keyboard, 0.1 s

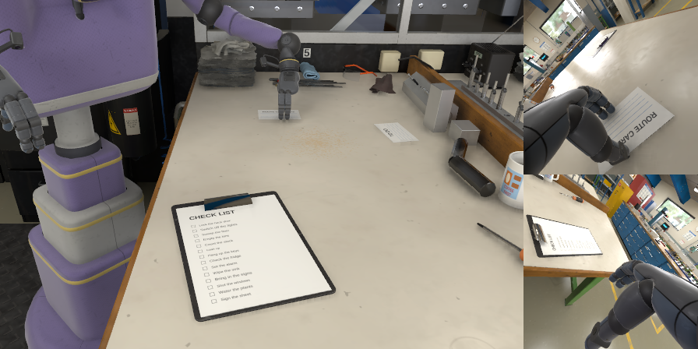R -395 308 675, 0 100 0, 72 0 -69, 83, tips 17 -11 104, 26 92 107, 7 92 107. L 74 497 1281, 1 100 -1, -1 1 100, 54, tips 17 -6 106, 26 -76 107, 7 -76 107. Camera 1361, 1 49 87, 100 -1 0

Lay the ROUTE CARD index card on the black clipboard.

L> x15
